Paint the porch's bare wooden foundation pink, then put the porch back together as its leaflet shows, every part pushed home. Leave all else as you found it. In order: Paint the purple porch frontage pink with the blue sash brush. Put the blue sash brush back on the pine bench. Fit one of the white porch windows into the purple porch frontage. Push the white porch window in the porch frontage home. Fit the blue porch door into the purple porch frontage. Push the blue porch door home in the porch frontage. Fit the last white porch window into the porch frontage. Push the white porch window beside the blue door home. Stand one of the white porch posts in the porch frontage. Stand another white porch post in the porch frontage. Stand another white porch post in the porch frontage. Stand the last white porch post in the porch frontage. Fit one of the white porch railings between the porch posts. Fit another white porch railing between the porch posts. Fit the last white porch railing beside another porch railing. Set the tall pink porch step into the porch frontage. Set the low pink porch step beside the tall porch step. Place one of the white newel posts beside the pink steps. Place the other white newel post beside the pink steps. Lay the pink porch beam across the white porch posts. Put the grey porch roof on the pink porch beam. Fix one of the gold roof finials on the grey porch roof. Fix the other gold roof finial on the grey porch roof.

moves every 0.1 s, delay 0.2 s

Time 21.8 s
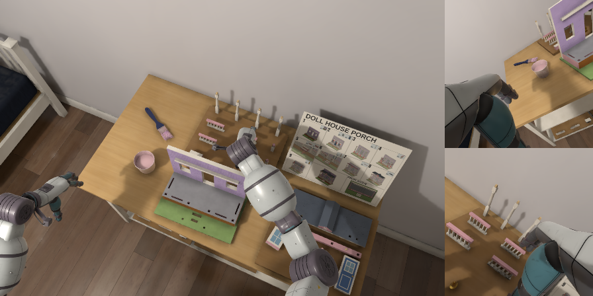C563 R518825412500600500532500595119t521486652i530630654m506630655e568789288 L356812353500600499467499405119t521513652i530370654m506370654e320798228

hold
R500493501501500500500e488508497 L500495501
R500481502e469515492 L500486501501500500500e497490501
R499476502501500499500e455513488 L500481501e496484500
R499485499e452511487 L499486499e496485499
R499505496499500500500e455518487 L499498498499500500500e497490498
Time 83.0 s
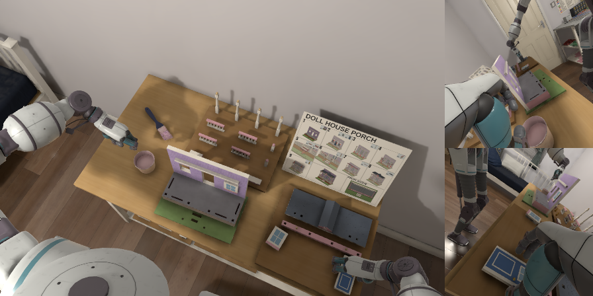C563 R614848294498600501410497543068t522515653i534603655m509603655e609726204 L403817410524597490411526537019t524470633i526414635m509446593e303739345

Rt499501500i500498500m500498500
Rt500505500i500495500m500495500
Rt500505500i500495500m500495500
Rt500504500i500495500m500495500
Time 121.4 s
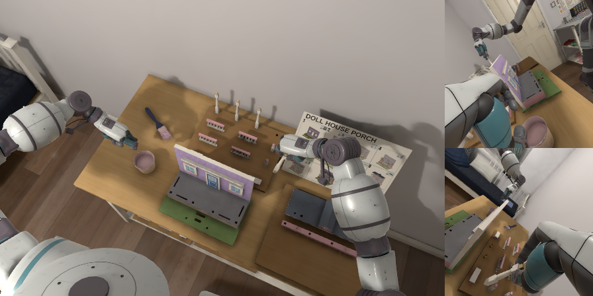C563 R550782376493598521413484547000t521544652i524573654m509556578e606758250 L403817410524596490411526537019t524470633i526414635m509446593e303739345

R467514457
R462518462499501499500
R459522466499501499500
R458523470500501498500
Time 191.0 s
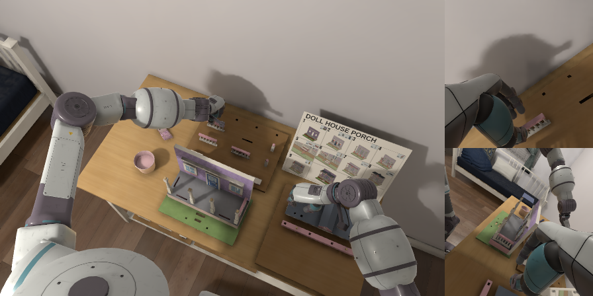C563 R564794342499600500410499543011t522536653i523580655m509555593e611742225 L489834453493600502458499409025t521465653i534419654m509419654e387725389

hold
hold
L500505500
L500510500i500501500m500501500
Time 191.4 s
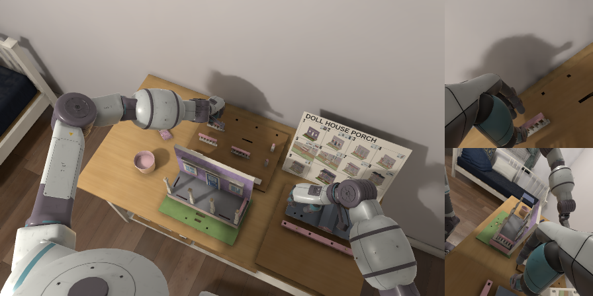C563 R564794342499600500410499543011t522536653i523580655m509555593e611742225 L489835454493600502458499409025t521465653i534419654m509419654e387725389

L500515500m500500501
L500515501t501496500i500502500m500502500
L500514500t500500501i500501500m500501500
L500510499t500498501i500502501m500503500e504504500
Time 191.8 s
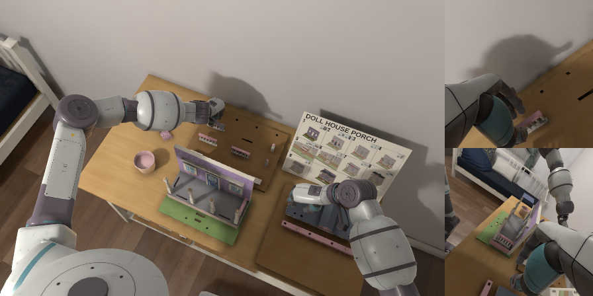C563 R564794342499600500410499543011t522536653i523580655m509555593e611742225 L489839454493600502458499409025t521465653i534420654m509419655e388729388

L500504500t501495499i500503500m500504499
Lt500499500i500501500m500501500
L500501500t499500500i500501500
Lt500501500i500502500m500501500
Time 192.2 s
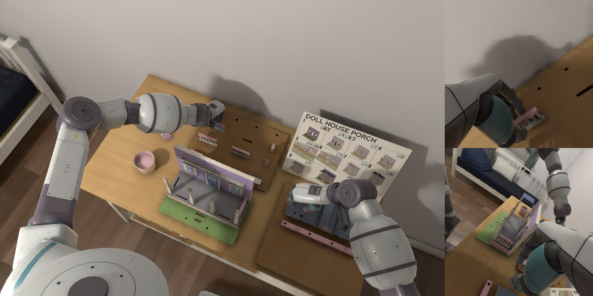C563 R564794342499600500410499543011t522536653i523580655m509555593e611742225 L489843454493600502458499409017t522461653i534422655m509423654e389730388

Lt500496500i500506500m500505500
Li500506500
Lt500496500i500506500m500505500
Lt500496500i500506500m500505500
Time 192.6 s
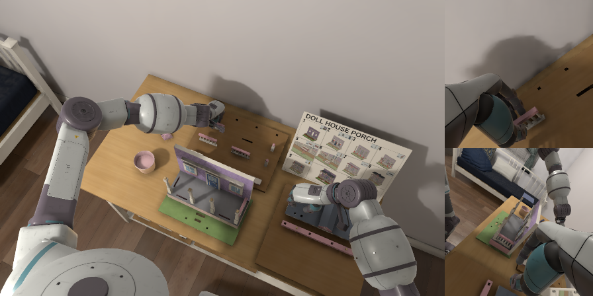C563 R564794342499600500410499543011t522536653i523580655m509555593e611742225 L489843454493600502458499409013t521460653i534426655m509425654e389730388

Lt500496500m500505500
Lt500499500i500502499m500501500
Lt501493498i499505498m500502499
Lt501485495i498508497m499505497
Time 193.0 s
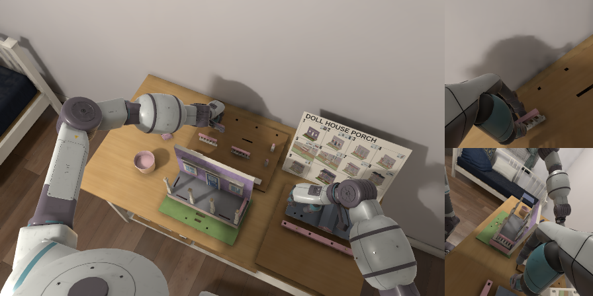C563 R564794342499600500410499543011t522536653i523580655m509555593e611742225 L489843454493600502458499409007t521458654i534431656m509430655e389730388

Lt502480493i498510496m499508496
L500499500t502482494
L500496500t502482494i498511496m499509496
L500493500
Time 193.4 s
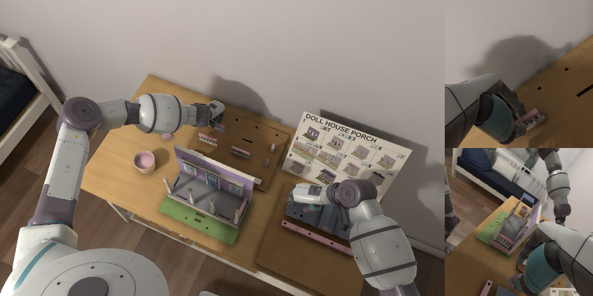C563 R564794342499600500410499543011t522536653i523580655m509555593e611742225 L489843454493600502458499409004t521456653i534431655m509430654e389730388

L500491500
L500490500
L500489500
L500489499
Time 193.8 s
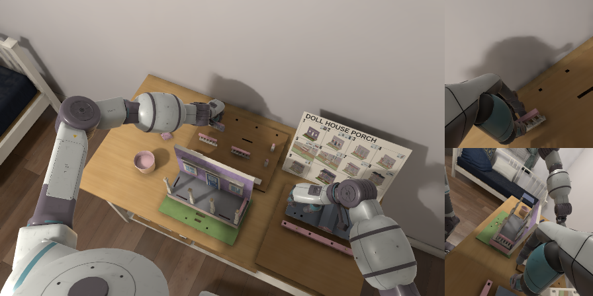C563 R564794342499600500410499543011t522536653i523580655m509555593e611742225 L489840454493600503458500409004t521456653i534432655m508430654e388728388

L500493499
L500498500
hold
hold
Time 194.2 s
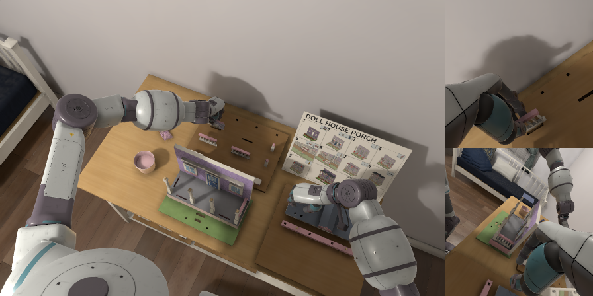C563 R564794342499600500410499543011t522536653i523580655m509555593e611742225 L489836453493600503458499409004t521456653i534432655m508430654e387727389

L501491497e499491501
L502481491e496484501
L503469483499500500500e492478500
L504462474e489475499
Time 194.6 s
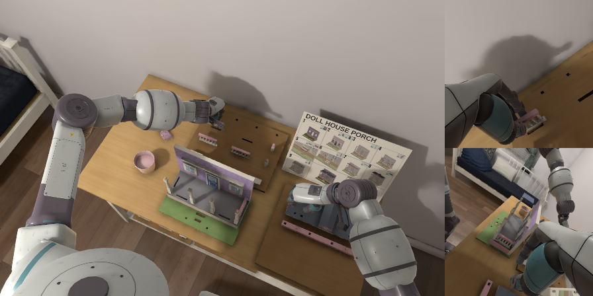C563 R564794342499600500410499543011t522536653i523580655m509555593e611742225 L490834453493600503458500409004t521456653i534432655m508430654e386723389

L506458468498501501500e489472499
L506459464e491472498
L506459463497501501500e492472497
L507457463497501501500e493472497
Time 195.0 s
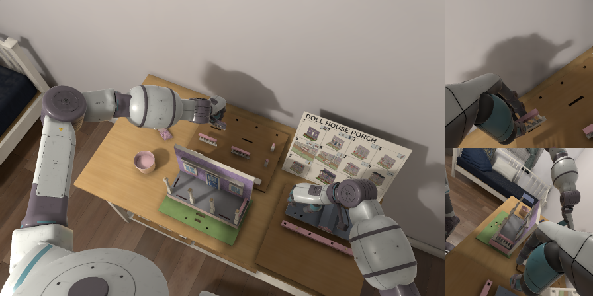C563 R564794342499600500410499543011t522536653i523580655m509555593e611742225 L491818441493600501457498410004t521456653i534432655m508430654e381712388

L507461460497501502500e496474497
L506463458496501502500e497475497
L506460459e497473495
L506463458497501501500e499475495
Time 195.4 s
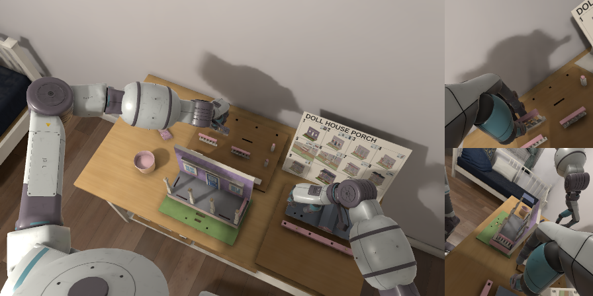C563 R564794342499600500410499543011t522536653i523580655m509555593e611742225 L494798422492600498456495410004t521456653i534432655m508430654e378701387

L506465456496501501500e501476495
L506467455496501502500
L506468454496501502500
L505470452496501502500e505479495
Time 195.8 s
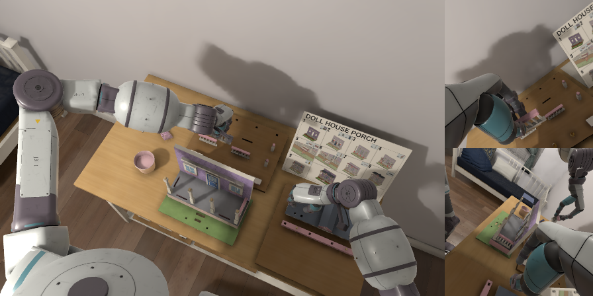C563 R564794342499600500410499543011t522536653i523580655m509555593e611742225 L496783404491599495455491411004t521456653i534432655m508430654e378691385

L505474450496502501500e507479495
L505477449496502501500e509480495
L504483447496501502500e513484496
L504488445497501502500e516486497
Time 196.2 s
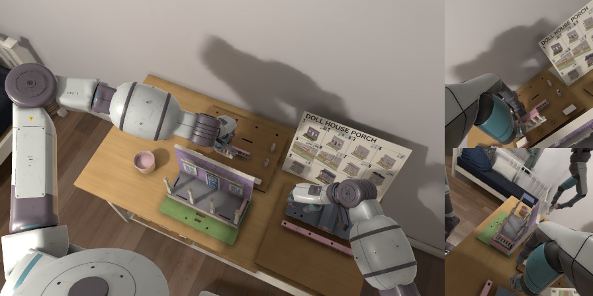C563 R564794342499600500410499543011t522536653i523580655m509555593e611742225 L498773385490599491453487412004t521456653i534432655m508430654e380682383

L503499445497501501500e519492499
L501511446497501501500e522499501
L499523451e525506503
L498534457498500501500e528513505
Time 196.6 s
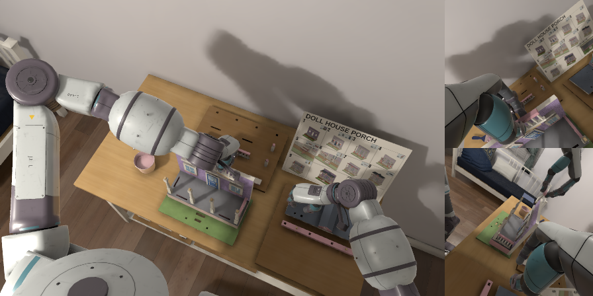C563 R564795342499600500410499543011t522536653i523580655m509555593e611742225 L498770362488599488453484413004t521456653i534432655m508430654e387679382

L497545466499499501500e529523507
L497548475501499500500e528527507
L497552481502499500500e527531507
L496556485502498499500e526538507
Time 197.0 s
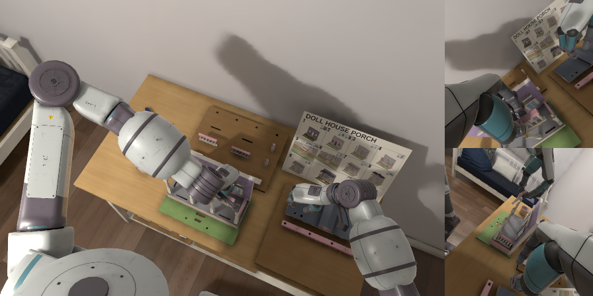C563 R564794342499600500410499543011t522536653i523580655m509555593e611742225 L497785345487598487453483413004t521456653i534432655m508430654e399686384

L497555491504498498500e525539505
L497555495505498499500e524541504
L499553499506497498500e524541502
L500548502507496498500e515548501
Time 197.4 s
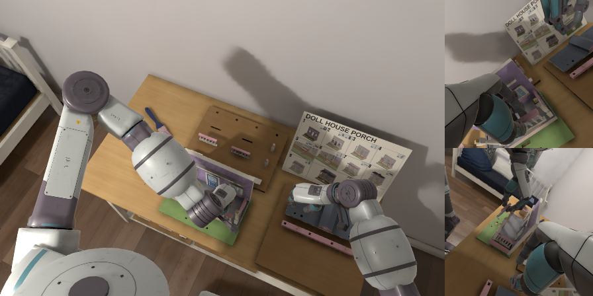C563 R564794342499600500410500543011t522536653i523580655m509555593e611742225 L496809340489599491455487411004t521456653i534432655m508430654e410703387

L501536505507496498500e505550501
L501524505506497498500e502536500
L500512504
L501503502
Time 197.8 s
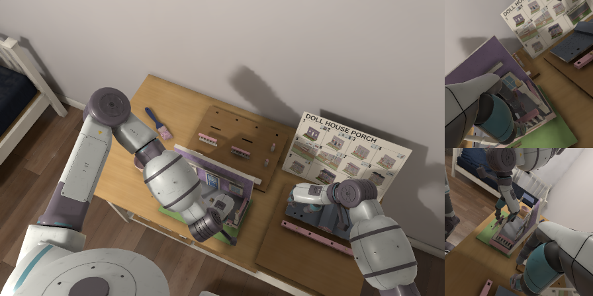C563 R564794342499600500410499543011t522536653i523580655m509555593e611742225 L496827341492600500460496408004t521456653i534432655m508430654e414722387

L501500500501500500500
L500501499
hold
hold
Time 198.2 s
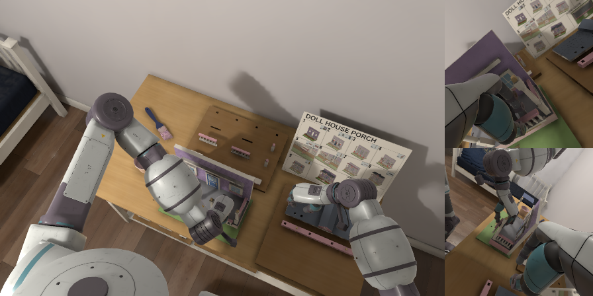C563 R564794342499600500410499543011t522536653i523580655m509555593e611742225 L497829342492600502461499408004t521456653i534432655m508430654e415723387

hold
L501502504500500499500
L503504507
L503503508
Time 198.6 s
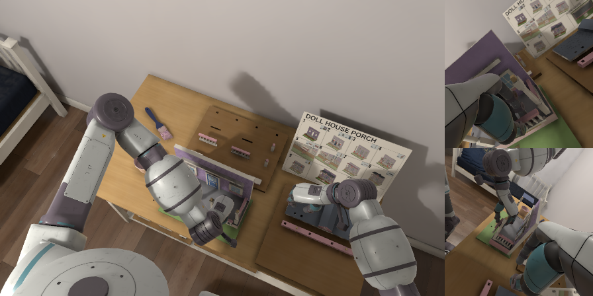C563 R564794342499600500410499543011t522536653i523580655m509555593e611742225 L497829343493600502461499408004t521456653i534432655m508430654e414723387

L503501508
L504500508
L503501506
L502501503
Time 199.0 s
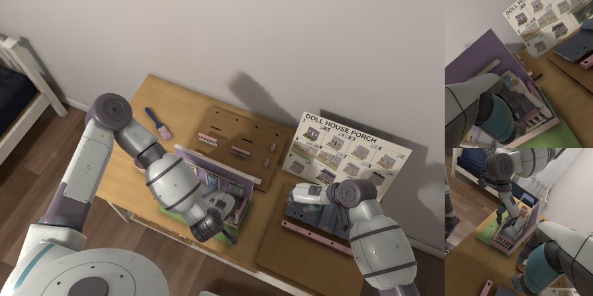C563 R564794342499600500410499543011t522536653i523580655m509555593e611742225 L498830346493600502461499408004t521456653i534432655m508430654e413723387

L500502501
L500503500t503481494i497511496
L500503500
L500503500
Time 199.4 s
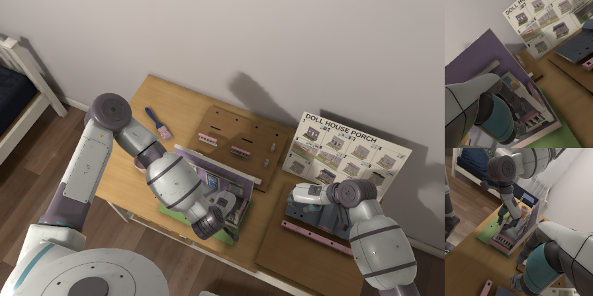C563 R564794342499600500410499543011t522536653i523580655m509555593e611742225 L499831347493600502461499408004t521456653i534432655m508430654e413724387

L500503500e502499500
hold
hold
hold
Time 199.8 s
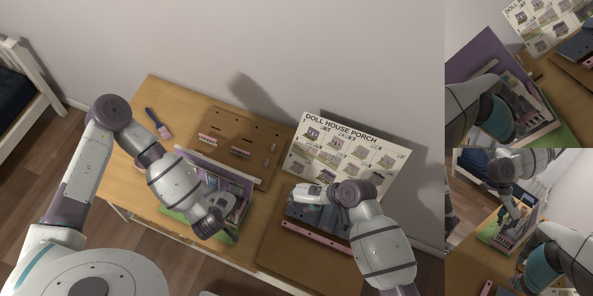C563 R564794342499600500410499543011t522536653i523580655m509555593e611742225 L499832347493600502461499408004t521456653i534432655m508430654e413724387

L500502500
L501505500500500501500
L501505500
L500504500500500501500t502486495i498509497m500507497
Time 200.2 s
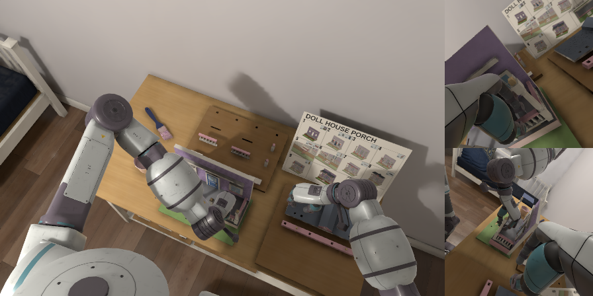C563 R564794342499600500410499543011t522536653i523580655m509555593e611742225 L499833347493600502461499408004t521456653i534432655m508430654e414725387

Lt501495499i499503499m500502499
Lt500501500i500499500m500499500
hold
Li500499500m500499500
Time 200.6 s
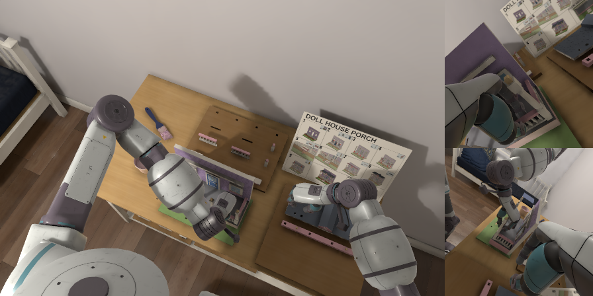C563 R564794342499600500410499543011t522536653i523580655m509555593e611742225 L499834347492600502461499408006t521457653i534431655m509430655e414725387

L500500500t500501500i500499500m500499500
Lt500503500i500497500m500497500
Lt500506500i500492500m500494500
Lt501504500
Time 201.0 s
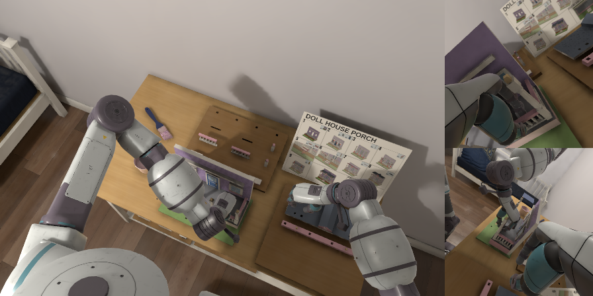C563 R564794342499600500410499543011t522536653i523580655m509555593e611742225 L499834347492600502461499408010t521459653i534429655m509428655e414725387

Lt501501500
Li500499500
Lt500499500
hold
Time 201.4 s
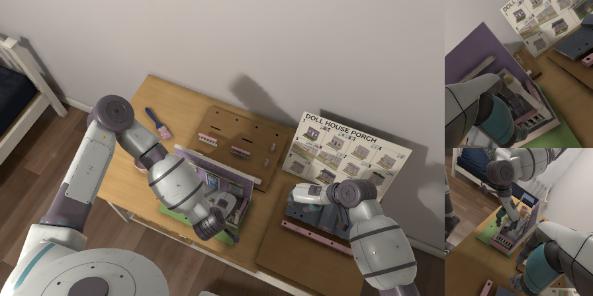C563 R564794342499600500410499543011t522536653i523580655m509555593e611742225 L499834347492600502461499408020t521463653i534422655m509423655e414725387

hold
Rt499499501i500502501m500500501
Rt499489502i500514502m499500512
Rt499472502i504530502m498517541
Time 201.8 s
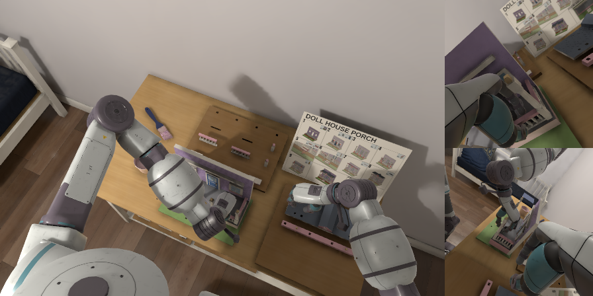C563 R564794342499600500410499543012t522536653i523580655m509555593e611742225 L499834347492600502461499408019t522462653i534422655m509422655e414725387

Rt500461499i508535500m497552555
Rt501464496i507533496m501568543
Rt501477496i506520496m502548517
Rm503525502
